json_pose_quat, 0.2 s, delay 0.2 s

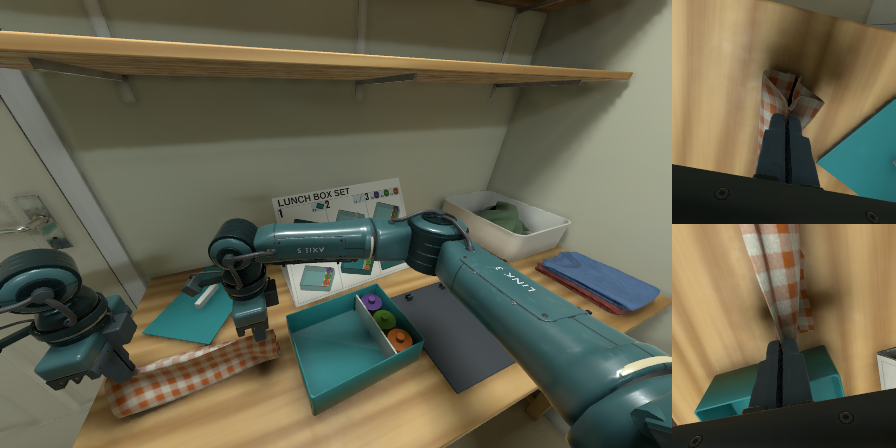R 421 48 102, 0 0 -100, 100 8 0, 2. L 406 267 101, 2 0 -100, 100 9 2, 2. Base. Camera 117 -23 501, 84 -22 -49, -26 -97 0
{"right": {"position": [0.421, 0.048, 0.102], "rotation": [0.001, 0.679, 0.734, 0.001], "gripper": 0.002}, "left": {"position": [0.406, 0.267, 0.101], "rotation": [0.007, 0.676, 0.737, 0.004], "gripper": 0.002}, "base": [0.000, 0.000, 0.000]}

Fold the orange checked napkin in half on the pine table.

{"right": {"position": [0.372, 0.044, 0.056], "rotation": [0.000, 0.679, 0.734, 0.000], "gripper": 0.000}, "left": {"position": [0.357, 0.264, 0.055], "rotation": [0.005, 0.676, 0.737, 0.003], "gripper": 0.000}}
